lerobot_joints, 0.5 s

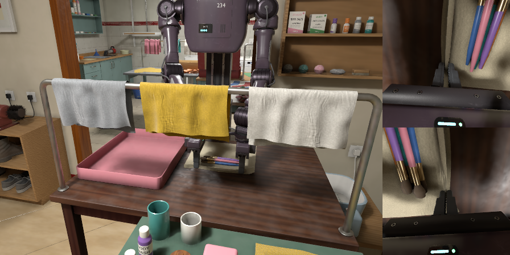R joints 20 -7 -29 57 -16 -77 -45, 486 4 13, 1 0 -100, 100 0 1, 2. L joints 9 2 -6 73 -17 -80 -67, 486 179 13, 1 0 -100, -100 0 -1, 8. Torso joints 891. Base. Camera 1380 200 510, -91 -22 -35, -24 97 0
{"right_j1.pos": 20.3, "right_j2.pos": -7.1, "right_j3.pos": -29.1, "right_j4.pos": 56.8, "right_j5.pos": -15.8, "right_j6.pos": -76.9, "right_j7.pos": -45.0, "right_grip.pos": 2, "left_j1.pos": 8.9, "left_j2.pos": 1.8, "left_j3.pos": -5.9, "left_j4.pos": 72.6, "left_j5.pos": -17.0, "left_j6.pos": -80.4, "left_j7.pos": -67.5, "left_grip.pos": 7, "t1.pos": 890.5, "forward.pos": 0.0, "left.pos": 0.0, "turn_left.pos": 0.0}

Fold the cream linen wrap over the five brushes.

{"right_j1.pos": 14.7, "right_j2.pos": -1.6, "right_j3.pos": -35.2, "right_j4.pos": 69.7, "right_j5.pos": -13.5, "right_j6.pos": -76.3, "right_j7.pos": -41.8, "right_grip.pos": 2, "left_j1.pos": 1.4, "left_j2.pos": 4.7, "left_j3.pos": -8.4, "left_j4.pos": 83.9, "left_j5.pos": -16.1, "left_j6.pos": -76.7, "left_j7.pos": -65.4, "left_grip.pos": 6, "t1.pos": 890.3, "forward.pos": 0.0, "left.pos": 0.0, "turn_left.pos": 0.0}
